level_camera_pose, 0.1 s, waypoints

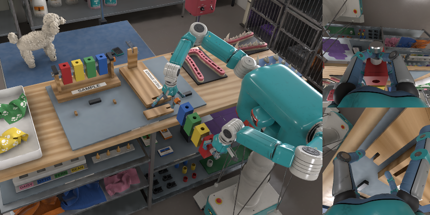R 108 1188 1300, 0 100 0, -45 0 89, 67, tips 0 -40 123, 96 0 108, 0 40 123, -93 0 111. L 301 1123 917, -15 96 25, -27 21 -94, 36, tips 0 9 121, 10 0 123, 0 -40 123, -39 0 122. Base. Camera 1256, 4 69 73, 100 -6 0
R527797575500600500455500589067t500500500i500500500m500500500r500500500 L575781479485596525473521406036t500500500i500500500m500500500r500500500 B500500500

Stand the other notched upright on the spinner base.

R527797575500600501456500590066r497500498 L575780479483595527473521406021t502478485i463508466m508543477r543503476 B501500500
